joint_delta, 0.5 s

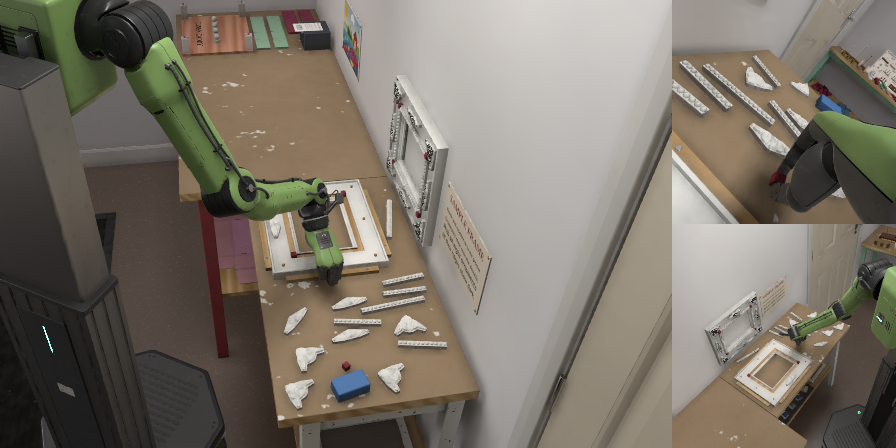R joints -4 29 66 -86 128, 257 -511 40, 0 1 -100, -67 -74 -1, 2, tips 15 34 124, 16 58 125, 6 44 66, -10 41 57. Torso joints 920. Base. Camera -804 -930 1171, 72 28 -64, 39 -92 3

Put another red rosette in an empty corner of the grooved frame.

R374578677495428498t500507498i501493498m500501497r500501499 B500500500
